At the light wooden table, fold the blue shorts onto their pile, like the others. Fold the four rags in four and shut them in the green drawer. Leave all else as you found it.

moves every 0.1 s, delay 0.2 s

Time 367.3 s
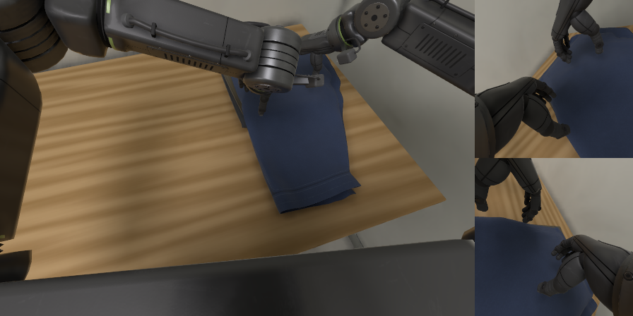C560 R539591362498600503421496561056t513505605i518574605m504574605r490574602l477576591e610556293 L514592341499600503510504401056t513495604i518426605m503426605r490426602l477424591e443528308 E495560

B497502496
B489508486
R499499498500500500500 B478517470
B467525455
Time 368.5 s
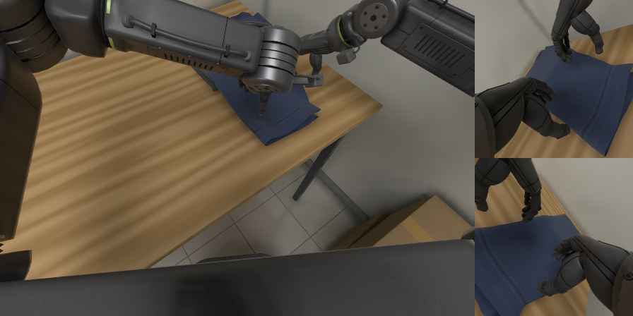C560 R539591362498600503420496561056t513505605i518574605m504574605r490574602l477576591e610557295 L514591342499600504510504401056t513495604i518426605m503426605r490426602l477424591e443528309 E495560

hold
hold
hold
hold
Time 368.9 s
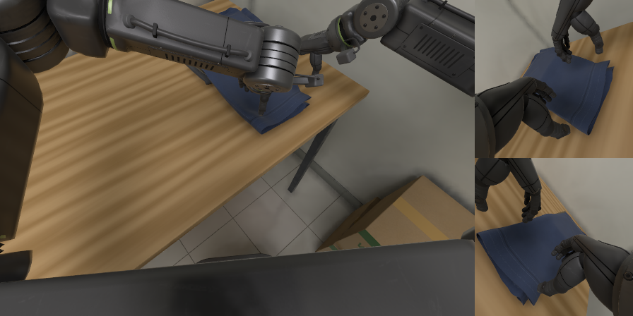C560 R539592362497600503421496561056t513505605i518574605m504574605r490574602l477576591e610557294 L514592342499600503510503401056t513495604i518426605m503426605r490426602l477424591e443528308 E495560

hold
hold
hold
hold
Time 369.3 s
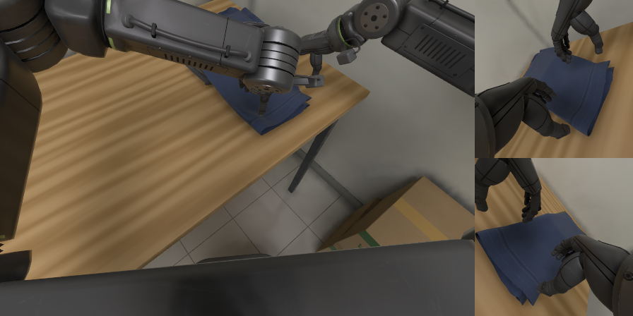C560 R539591362498600503420496560056t513505605i518574605m504574605r490574602l477576591e610556294 L514592341499600504510504401056t513495604i518426605m503426605r490426602l477424591e443528308 E495560

hold
hold
E499497
E492480
E482454
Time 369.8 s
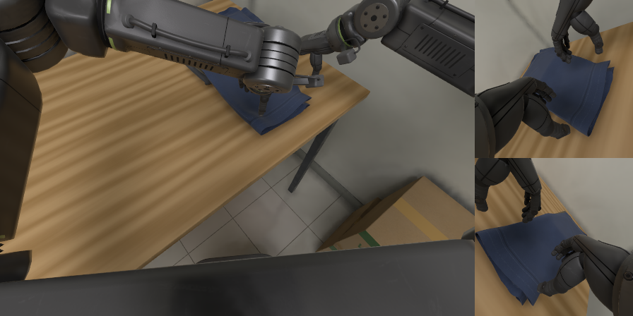C560 R539592362497600503420496560056t513505605i518574605m504574605r490574602l477576591e610556294 L514592341499600503510504401056t513495604i518426605m503426605r490426602l477424591e443528308 E495560

E474433
E473431
E481450
hold
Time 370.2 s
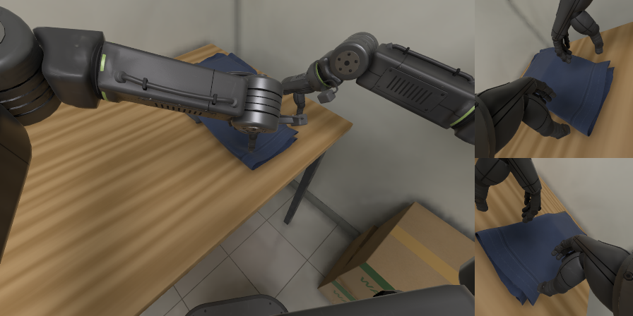C547 R528595362497600503415496553056t513505605i518574605m504574605r490574602l477576591e604560300 L504596339499600503518504402056t513495604i518426605m503426605r490426602l477424591e437531299 E490547

hold
hold
hold
hold
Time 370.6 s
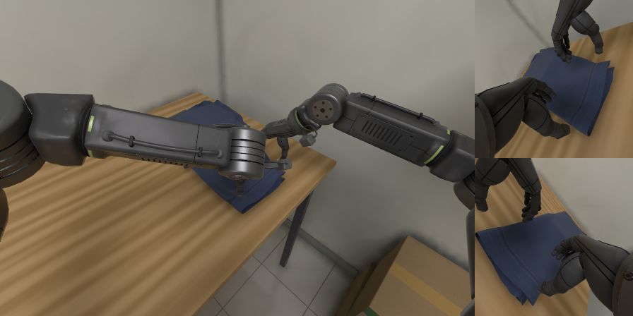C542 R523597361497600503414496550056t513505605i518574605m504574605r490574602l477576591e602562302 L500597338499600503522504403056t513495604i518426605m503426605r490426602l477424591e434533295 E488542

hold
R500503498 L501503499
R502508497 L503507500e507499501
R503513496 L505512501499500500500e512496501
R504516496500500501500 L506515501499500499500e515493500
R504518496 L505518501498500499500e515494500
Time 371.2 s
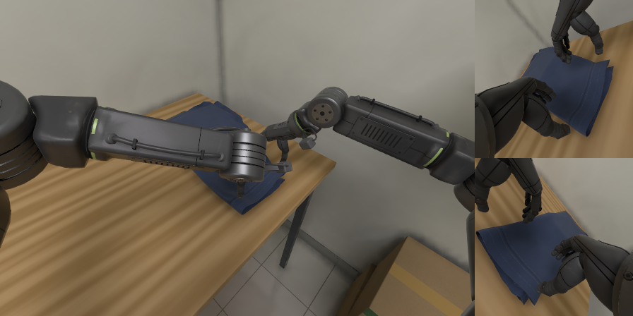C542 R524600361497600503414496550056t513505605i518574605m504574605r490574602l477576591e602563302 L501600338499600503522503403056t513495604i518426605m503426605r490426602l477424591e437533296 E488542

R503520497 L504519501e513501502
R502521497 L502519501e509506503
R501521498 L502520500e507514505
R500520498 L501520499e502518505
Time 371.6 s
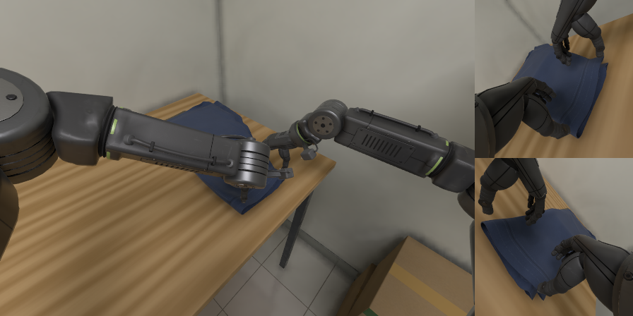C542 R525607360496600503414495550056t513505605i518574605m504574605r490574602l477576591e603565300 L503606339500600501522501402056t513495604i518426605m503426605r490426602l477424591e441532296 E488542

R500518498 L501519498e501519505
R499516498 L500516498e500518504
R499513498 L500513499e498516503
R499508499 L499508499e498511502
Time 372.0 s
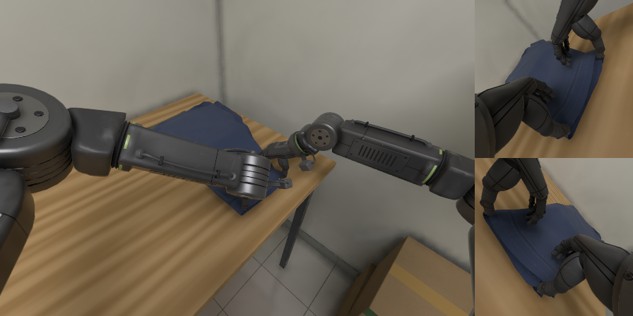C542 R525614360496600503414495550056t513505605i518574605m504574605r490574602l477576591e604568300 L504613339500600501522501402056t513495604i518426605m503426605r490426602l477424591e442538298 E488542

L499503499500499500500e498506501
hold
hold
hold
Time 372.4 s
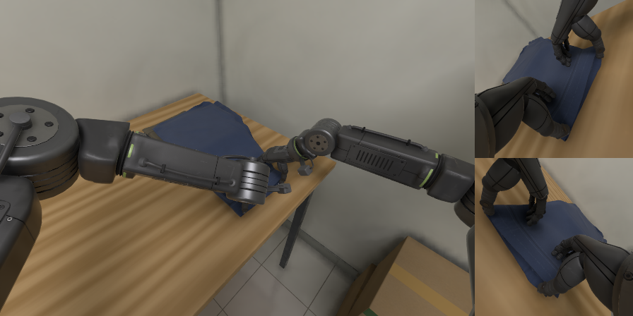C542 R525616360496600503414495550056t513505605i518574605m504574605r490574602l477576591e603569300 L504616339500600501523501403056t513495604i518426605m503426605r490426602l477424591e441541298 E488542

R500500499 L500500499
R500501499 L499501499
L499501499
hold
hold
